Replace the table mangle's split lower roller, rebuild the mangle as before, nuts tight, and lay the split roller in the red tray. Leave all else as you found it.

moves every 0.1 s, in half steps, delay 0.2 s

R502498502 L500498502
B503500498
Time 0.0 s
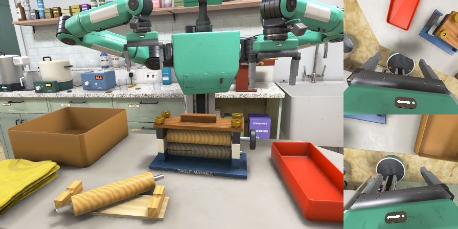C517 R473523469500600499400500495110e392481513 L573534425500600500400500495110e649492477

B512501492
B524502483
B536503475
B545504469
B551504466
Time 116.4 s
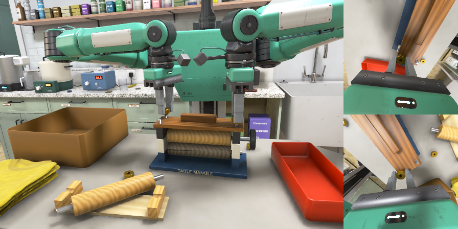C517 R493549416500600500436500423025e408497453 L538548390500600500511500599025e628485414

R494464508498518501500 L503464497500522500500
R486470514499538503500 L507472489498544501500
R478488521501560502500e482486521 L510492481498568501500
R471508525500580500500e476494528 L515512476500588500500
R468522529500592500500e469502532 L515530471500600500500
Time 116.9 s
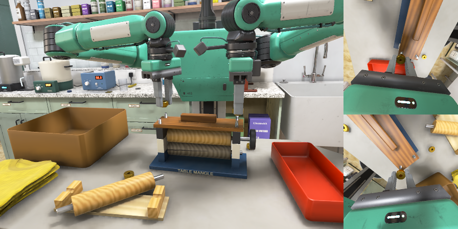C517 R491543417500600499426499433025e407494455 L539542389500600500527500596025e628483414

R466532531500598500500e468504535 L515538471500606500500
R465538532501602502500 L515542471498608501500
R465540534501602502500 L515542471498608501500e502534493
R465540534500602500500 L515542471498608501500e500530494
R465540532500602500500 L515542471500606500500
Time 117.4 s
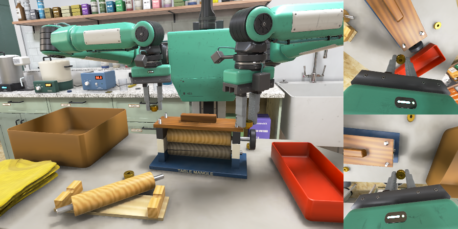C517 R483550424500600500400500509025e399493464 L542549381500600500592500539025e630492412

R463540532501602502500 L515542471501608502500
R465544532501602502500 L517544471501608502500
R466552531499598503500e476522534 L517548471499606503500
R468562529499594503500e474524535 L515552471498604501500
R475570524498576501500e482532526 L513560476498594501500
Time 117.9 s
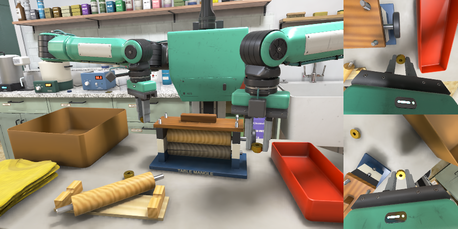C517 R473561432500600500448500585025e391498474 L546561372500600501584500445025e631501411

R481574517500554500500e486536515 L510564481500578500500
R491562510500530500500 L509560488500550500500
R497548503500512500500 L504548494498524501500
R501532502 L503536501
R503520501 L501522502
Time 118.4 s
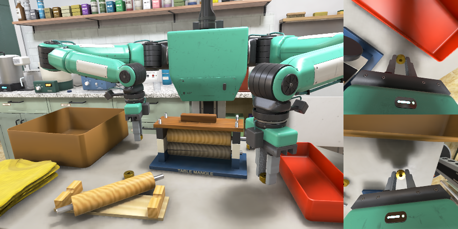C517 R467579437500600500505500600025e386506480 L549577366500600500524500403025e631510410

R503508501498500501500 L501510502
hold
hold
R500498500 L500500500500500500500
hold
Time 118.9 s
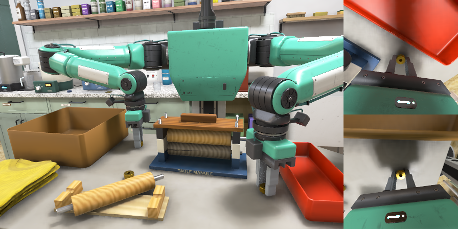C517 R467584437500600499506501600025e387508480 L549582366500600499521499402025e630513410

hold
hold
L501498502
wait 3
R501498502500500500516 L501498502500500500516
hold
hold
